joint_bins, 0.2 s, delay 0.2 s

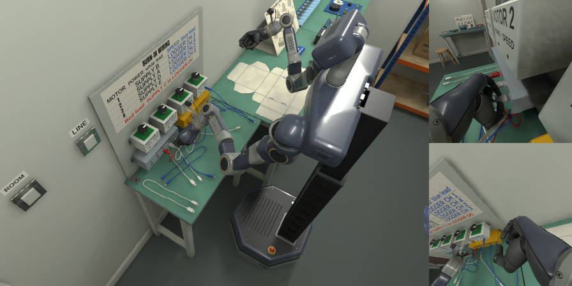R joints 53 45 -12 93 69 -104 41, 488 -323 373, 11 87 -48, 93 -26 -26, 6, tips 17 32 106, 18 63 108, 6 43 74, -10 40 66, -21 39 60. L joints -3 37 -44 60 -25 -96 139, 589 148 81, 50 8 -86, 3 -100 -7, 4, tips 15 -34 106, 18 -61 109, 7 -45 63, -10 -43 55, -22 -42 50. Torso joints 666. Base. Camera 27 787 1216, 28 -52 -81, -86 -51 2

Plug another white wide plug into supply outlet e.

128 128 128 128 128 128 128 18 128 128 128 128 128 128 128 128 128 128 128 128 128 128 128 128 128 128 128 127 129 129 1 128 128 128 128 128 128 128 128 128 128 128 128 128 128 128 128 128 128 128
